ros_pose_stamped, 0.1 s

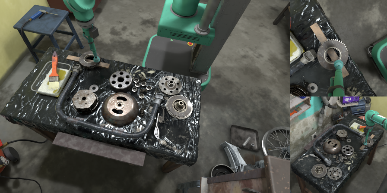R 439 494 33, 0 0 -100, -39 -92 0, 0. Camera 112 1009 666, 6 -50 -86, -97 -22 6
pose: {position: {x: 0.4394, y: 0.4943, z: 0.0328}, orientation: {x: 0.980, y: -0.197, z: 0.001, w: 0.001}}
gripper: {position: 0.0000}

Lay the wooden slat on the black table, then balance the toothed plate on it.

pose: {position: {x: 0.4404, y: 0.4945, z: 0.0291}, orientation: {x: 0.980, y: -0.198, z: 0.002, w: 0.000}}
